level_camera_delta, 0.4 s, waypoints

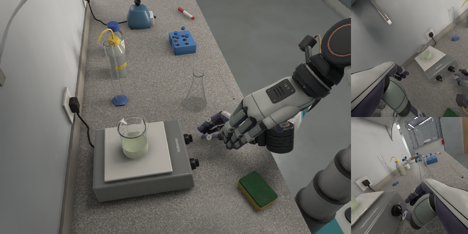R 92 634 503, -87 48 -15, -17 0 98, 16, tips 16 33 120, 21 63 122, 4 66 122, -13 69 120, -28 71 108. L 162 414 335, 0 100 0, 99 0 17, 93, tips 15 10 122, 21 -103 119, 4 -105 123, -13 -106 119, -28 -102 98. Camera 705, 1 75 67, 100 -1 0

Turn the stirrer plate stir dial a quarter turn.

R475512495500499500510t499494502i500505501m500502501r500500500 L500500501
